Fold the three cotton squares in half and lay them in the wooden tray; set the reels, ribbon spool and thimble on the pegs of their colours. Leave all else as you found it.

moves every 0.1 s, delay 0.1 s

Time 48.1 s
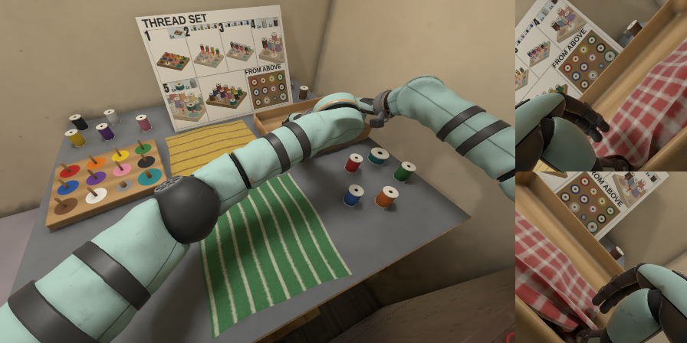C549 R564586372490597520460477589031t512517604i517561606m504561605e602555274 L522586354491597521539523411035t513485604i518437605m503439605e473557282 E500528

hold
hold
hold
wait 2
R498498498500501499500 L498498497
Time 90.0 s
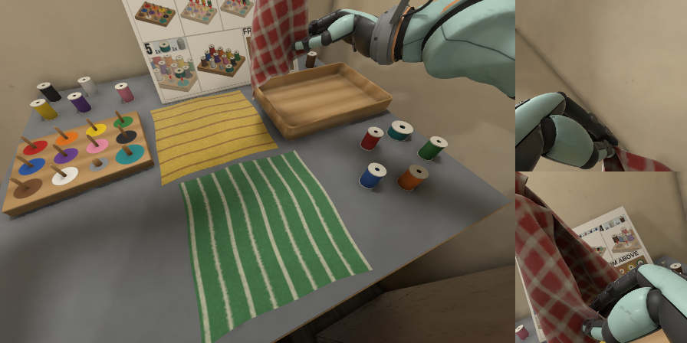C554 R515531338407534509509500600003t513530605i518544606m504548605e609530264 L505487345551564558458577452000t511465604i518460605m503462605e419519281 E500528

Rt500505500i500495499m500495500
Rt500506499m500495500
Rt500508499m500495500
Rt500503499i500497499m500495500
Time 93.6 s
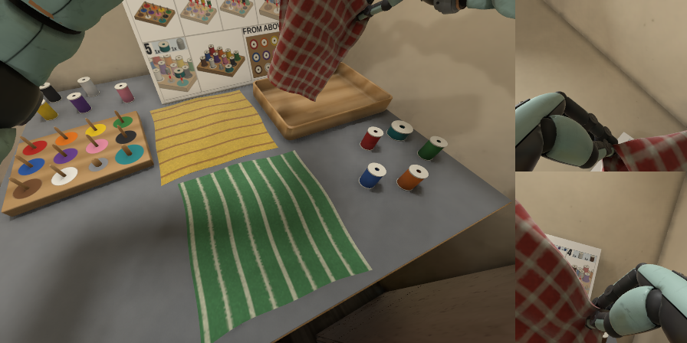C554 R546527361439571534494453588000t512536604i519543606m503542605e609530264 L514499350513569571487572432000t511463604i518460605m503462605e440517284 E500528

R510494508507501491500 L504508501500491500500
R508493507507500491500 L503508501499492500500
R507493506507500491500 L502507502499492500500e515501499
R506493506508500491500e495498505 L502506502499492500500e516500498
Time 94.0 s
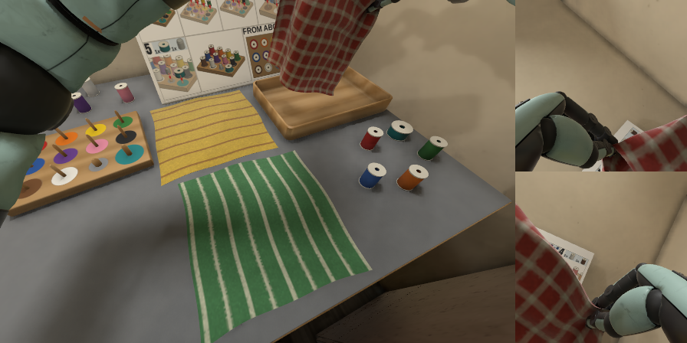C554 R552524365449575542486445582000t512536604i519543606m503542605e607530265 L516504352503570571497571430000t511463604i518460605m503462604e448517283 E500528

R506492506508500492500 L502506502499492500500e517500498
R506491506507500492500 L502507502500491500500e518503498
R506493506507500491500 L502507502500492500500
R505492506507500491500t507537476 L502507502499492500500
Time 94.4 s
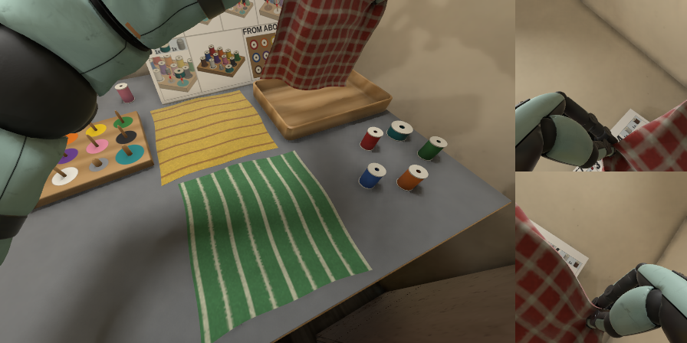C554 R555522369459576551479438576000t512537604i519543606m503542605e606529267 L517507354494571570506571429000t511463603i518460605m503462604e455518283 E500528

R504491505507500492500 L502507502499492500500
R503492504506500493500 L501506501500493500500
R502493503505501493500 L501505500500494500500
R500494502504500495500i495471482 L500503500499495500500
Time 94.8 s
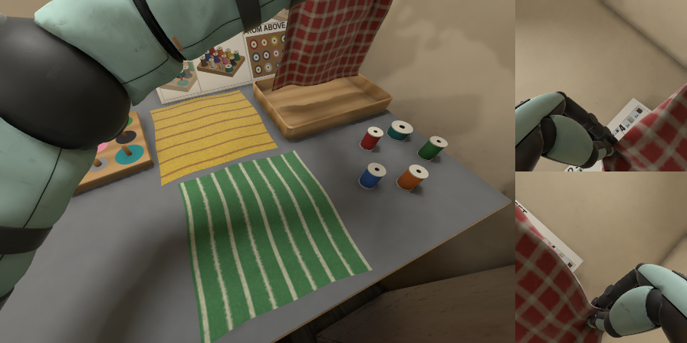C554 R558520372467575557472435570000t512537604i519543606m503542605e605529268 L518510355487572569513570430000t511463603i518459605m503462604e460519282 E500528

R500495501503500497500 L499501500500496500500
R500497500502500498500
L499499498
hold
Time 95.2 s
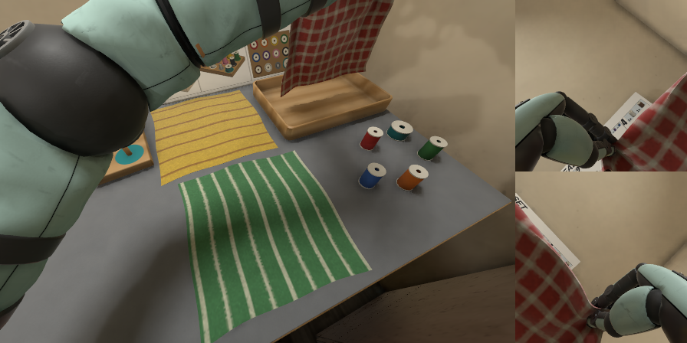C554 R559518373471574560468433567000t512537604i519543606m503542605e604528268 L518512356483572568517570430000t512463603i518459605m503462604e463519281 E500528

R498498498
hold
hold
hold
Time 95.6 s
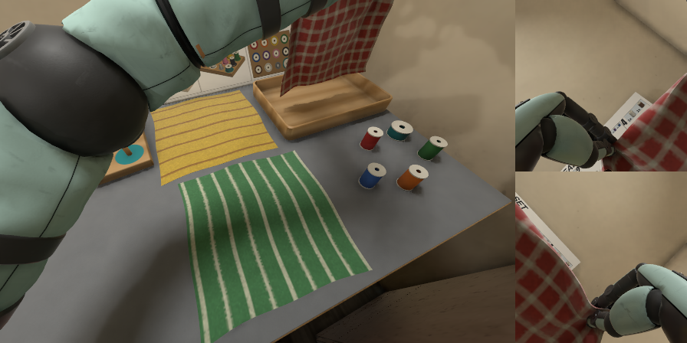C554 R558518373471574560468433567000t512537604i519543606m503542605e604528268 L518512356483572568517570430000t512463603i518459605m503462604e463520281 E500528

hold
hold
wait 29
R496499503501500500500 L497499502501500500500
R494501508503500501500 L496499506503500500500
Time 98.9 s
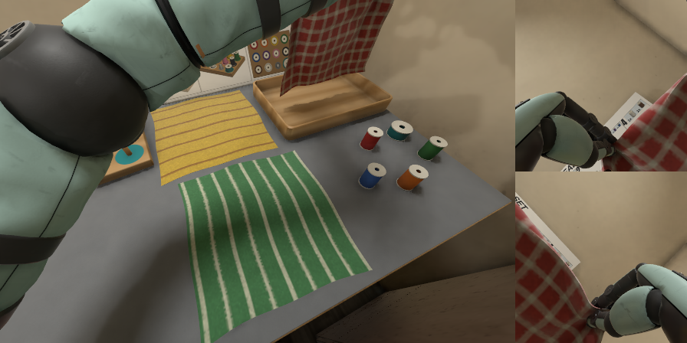C554 R558518374471574561468433567000t512537604i519543606m503542605e603529269 L518512356483571568517570431000t511463603i518459605m503462604e463520281 E500528

R492503513504500502500 L494500510505500501500
R491504516505500503500 L493500513506500502500
R491506515506500503500 L494500512506500501500
R492508513506501502500 L495501510507500501500
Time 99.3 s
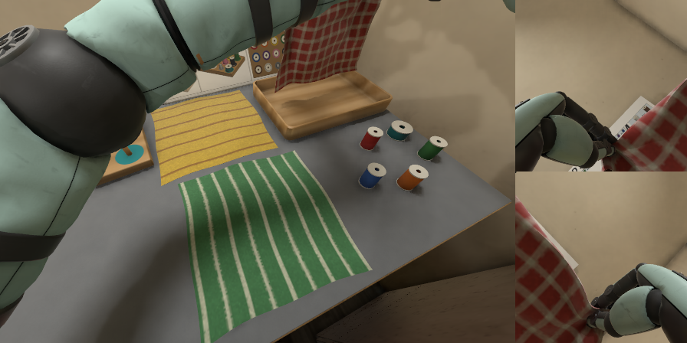C554 R555521381468569565470427562000t512537604i519543606m503542605e599533273 L516512362482565574515576436000t511463603i518459605m503462604e462521281 E500528

R494508510506501502500 L495501508507500501500
R494509507506500503500 L495502507506500501500
R496512505505500502500 L495505506506500501500
R496514503504500501500 L495509505505500501500
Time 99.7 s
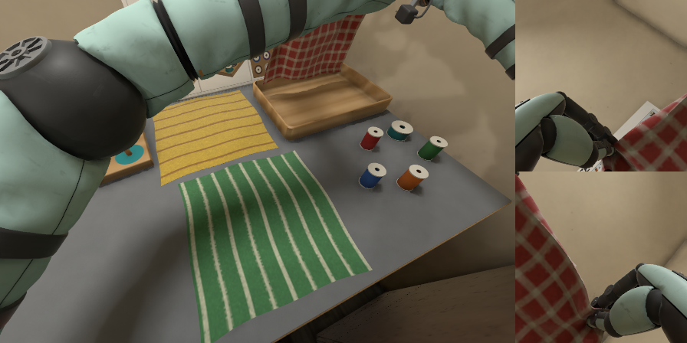C554 R553525386466563570473422557000t512537604i519543606m503542605e597537275 L515514366481559579514581443000t511463603i518459605m503462604e461522282 E500528

R496515501503500501500 L496514504504500501500
R497517500502500501500 L497517502503500501500e498510502
R498515497500500500500 L499515498500500500500e499507501
R500511492498500499500 L500512494498500499500
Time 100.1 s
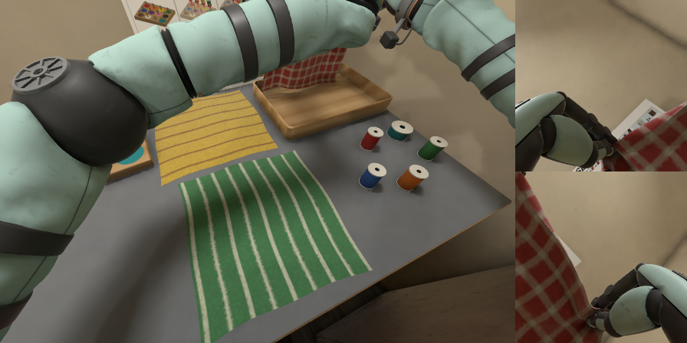C554 R552534387466560572474420554000t512537604i519543606m503542605e596543275 L514521368480555581513584447000t511463603i518460605m503462604e459526283 E500528

R503508486496500498500 L503509488496500499500
R504507482495500498500e514494491 L505508483495500499500
R505507481495500498500 L506508482495500498500
R505508482495500497500 L505509483495500498500
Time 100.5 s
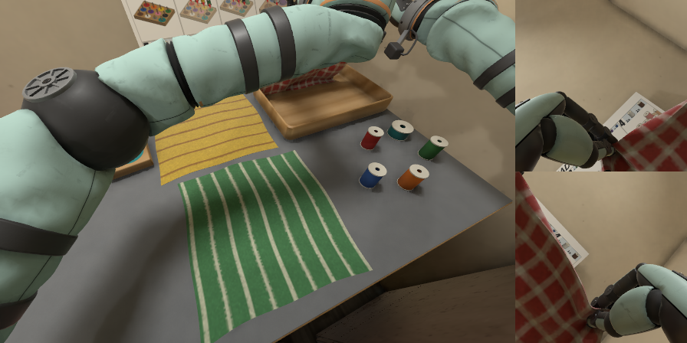C554 R555537382467565569472424559000t512537604i519543606m503542605e601541272 L516525363481559578514580442000t511463603i518459605m503462604e459528284 E500528

R504508483495500497500i495471482 L505509485494500499500
R503508484495500497500 L504509486493499498500
R503509485494500497500 L504509486493499498500
R504510485494500497500 L505510487493500498500e505503499
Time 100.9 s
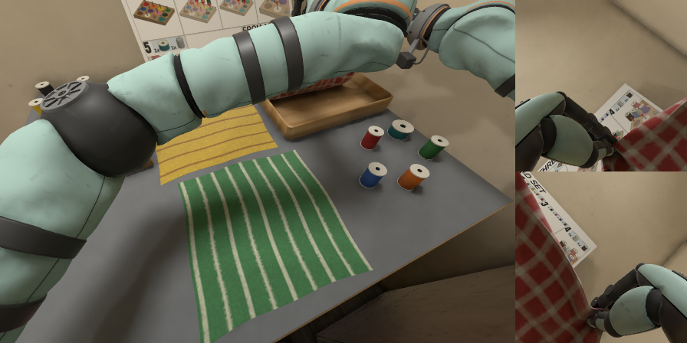C554 R558543375471572563469431565000t512537604i519543606m503542605e608539266 L519531356483568571516573434000t511463603i518459605m503462604e460532284 E500528

R504510485494499497500 L504510487492500498500
R503510486494499498500 L504509487492500499500
R503509486494500498500 L504510487493500499500
R503510486494500497500 L504511487493500498500
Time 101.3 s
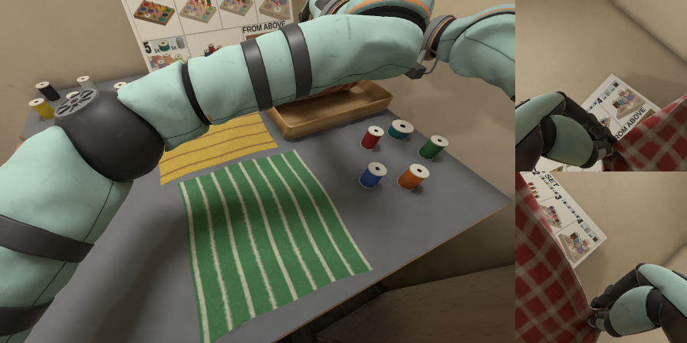C554 R560548369473578556467438571000t512537604i519543606m503542605e612538262 L521536350485576563518565426000t511463603i518459605m503462604e461534284 E500528

R504510486494500497500 L504511487493500498500
R504510487494500497500 L503511487494499499500
R504510487494500497500 L503510488494499499500
R503510487494500497500 L504511488494500498500
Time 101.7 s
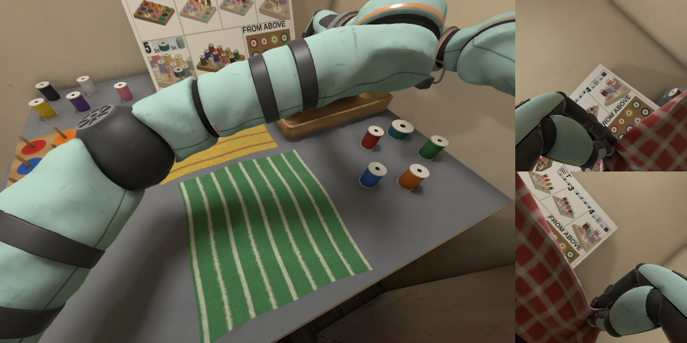C554 R562554363476584549464446576000t512538604i519543606m503542605e615537259 L523542345486582555519557420000t511463603i518459605m503462604e463538283 E500528

R503509488495500497500 L503510489494500498500
R502507490496500498500 L502508490495500499500
R502505493497500498500 L502505492496500499500
R501503495497500498500 L501503495
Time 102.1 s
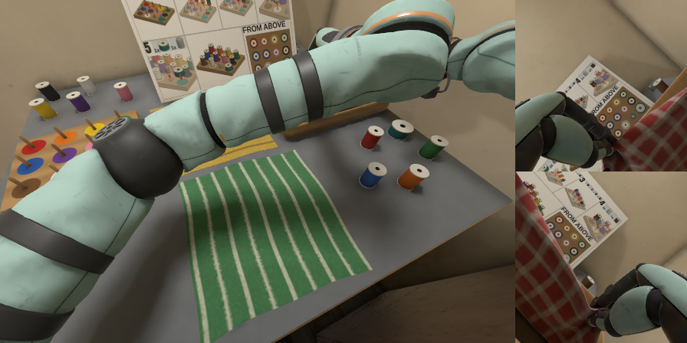C554 R564558359479588544462452579000t512538604i519544606m503542605e616537257 L525546341489586549520550416000t511463603i518459605m503462604e465541283 E500528

L499501497499500500500
hold
R498498498
hold
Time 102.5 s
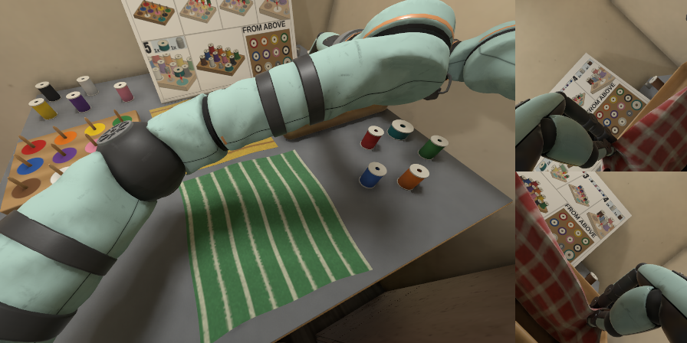C554 R564558359480588542462453580000t512538604i519544606m503542605e616536256 L525547341489587548520550416000t511463603i518459605m503462604e465542283 E500528

hold
L499499498
hold
hold
hold
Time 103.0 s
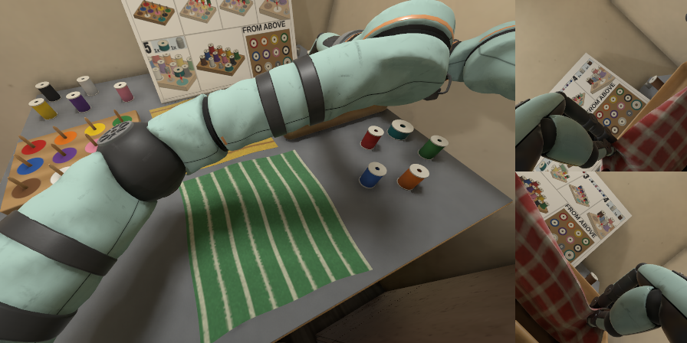C554 R564558359480588542462453580000t512538604i519544606m503542605e616536256 L525547341489587548520550416000t511463603i518459605m503462604e465542283 E500528

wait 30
R499500499499500500500 L499502499
R500503499498500499500 L499506499
R500506498497499498500 L498509500e498502500
R499506498496499498500 L497511502e497502500
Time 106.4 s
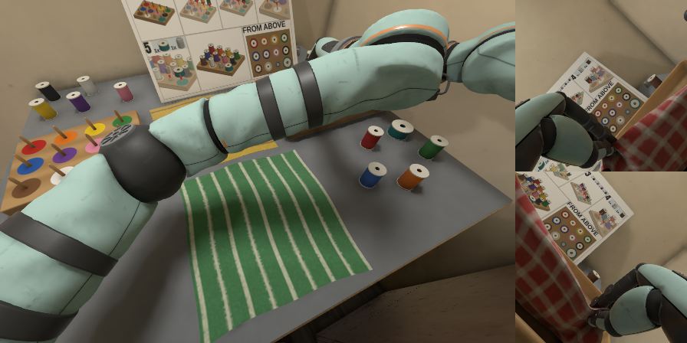C554 R565561359481590540461456581000t512538604i519544606m503542605e616537257 L525550341488587548520550416000t511463603i518459605m503462604e464543283 E500528

R499505500 L497510503e497503501
R498504501498500499500 L496509505
R497502503 L495506508500500500500
R496500505 L494504510
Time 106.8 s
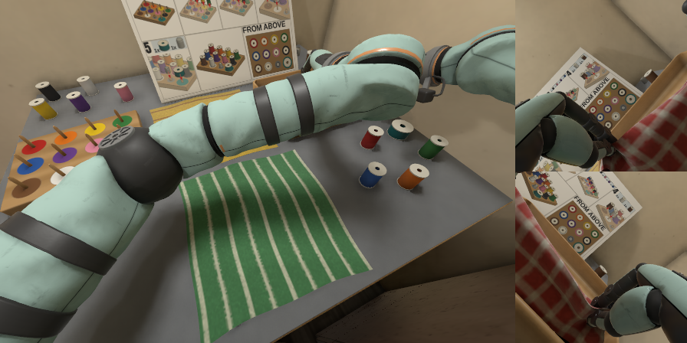C554 R564563359482591536460459582000t512538604i519544606m503542605e615537258 L524554344488587548520550416000t511463603i518459605m503462604e463544283 E500528

R496500505 L493504510
R496500506 L493504511
R495501506 L493505512
R496501506 L493505511499500499500
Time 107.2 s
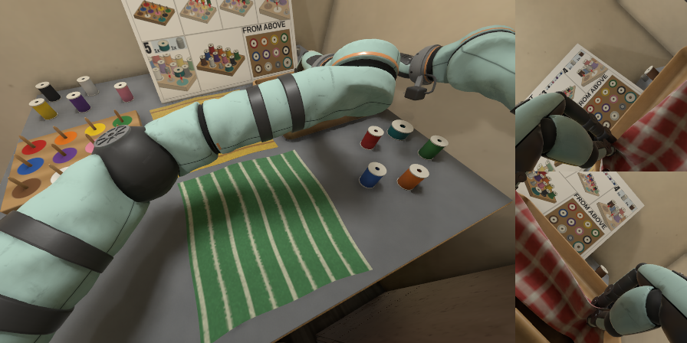C554 R563564363482591536460460582000t512538604i519544606m503542605e612539262 L522558350488587548520550416000t511463603i518459605m503462604e461544284 E500528

R496500506499501499500 L493506510498500499500
R495500505 L493506511498500499500
R496500505 L493506511497500500500
R496500504499500499500 L494507509497500500500
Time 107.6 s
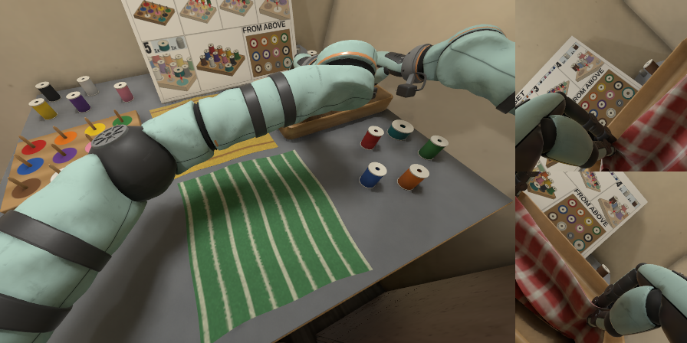C554 R561565366483592535460461583000t512538604i519544606m503542605e610540264 L519561355489589545521546414000t511463603i518459605m503462604e461544284 E500528

R497500504 L495507507498500499500
R497500503498500499500 L496506505497500499500
R498501502497500498500 L496506504495500498500
R498502501496500497500 L497507503493500498500
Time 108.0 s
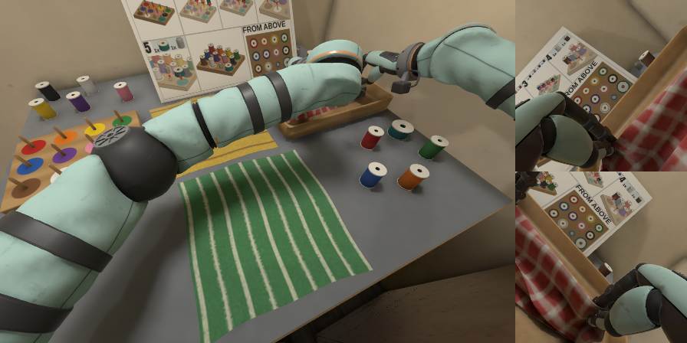C554 R561566368485593532459464584000t512538604i519544606m503542605e607540267 L518565359490591540522541411000t511463603i518459605m503462605e461544284 E500528

R498502501495500498500 L497506502493500498500
R498502500496500498500 L498504500494500498500
R498501500497500498500 L498503499496500499500
R499500499498500498500 L498502499497500499500
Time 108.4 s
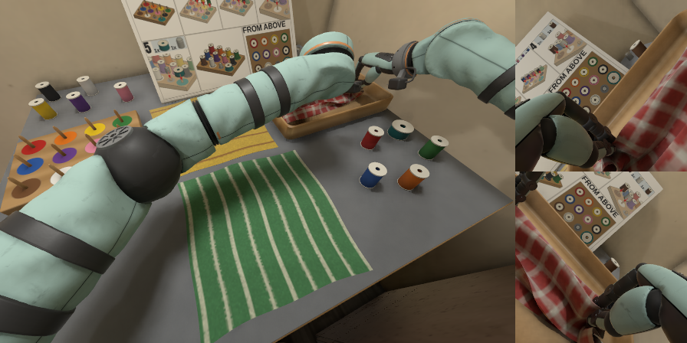C554 R560568368487596526458471586000t512538604i519544606m503542605e605540269 L517568360492595532523533408000t511463603i518459605m503462605e463544284 E500528

R499499499
hold
L499498498
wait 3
R499496498 L499493498
